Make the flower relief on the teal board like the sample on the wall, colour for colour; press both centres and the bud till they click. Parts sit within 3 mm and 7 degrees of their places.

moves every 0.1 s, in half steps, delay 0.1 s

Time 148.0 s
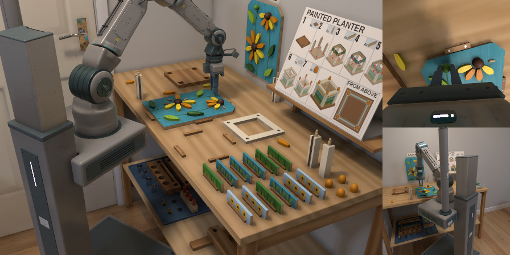C529 R523674650500600500524500403019e460562618

R500500500
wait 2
R498506500
R498512502
R498516502
R500516500
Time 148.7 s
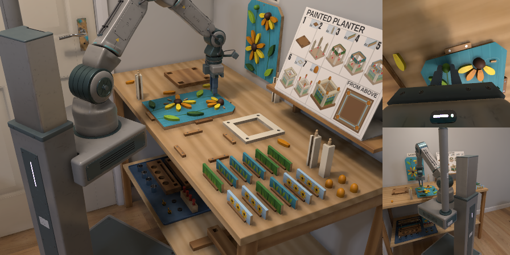C529 R523676650500600500525500403019e461562619

R500516498
R500518500
R500518500
R500518500
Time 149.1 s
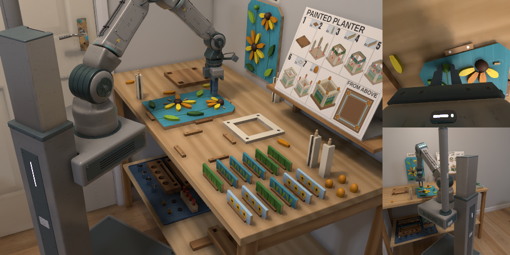C529 R523678650500600500525500403019e462564620

R500522500
R498524500
hold
hold
